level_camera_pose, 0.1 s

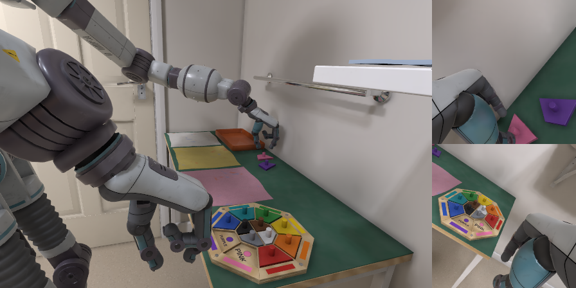R -55 267 287, -1 100 1, 96 1 28, 14, tips 22 33 153, 23 82 155, 9 54 93. L 221 325 988, 4 99 13, -100 4 2, 18, tips 21 -31 153, 23 -85 155, 8 -54 93. Base. Camera 1128, 1 31 95, 100 -3 0
R486567322499600501596501528014t500500500i500500500m500500500 L555581497504599513400504502018t500500500i500500500m500500500 B500500500

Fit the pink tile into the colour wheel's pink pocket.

R486567322499600501596501527014 L555582497504599513400504502017
